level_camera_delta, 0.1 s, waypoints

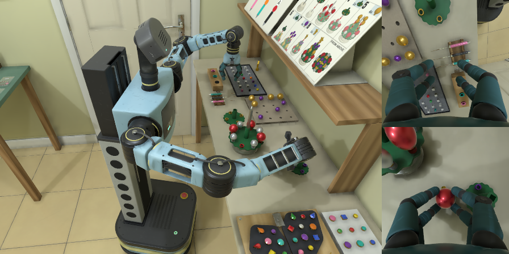R 358 775 684, 1 84 54, 100 0 -3, 20, tips 19 -18 130, 19 19 131, -19 17 130, -19 -17 130. L 201 662 1166, 0 100 0, -99 0 14, 42, tips 19 29 131, 19 -29 131, -19 -29 131, -19 29 131. Base. Camera 1601, 0 65 76, 100 0 0

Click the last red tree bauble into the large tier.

R479473495465560506486t500509497i500486494m500488495r500511496 L500500500499500500501t500501500i500499500m500500500r500500500 B500500500
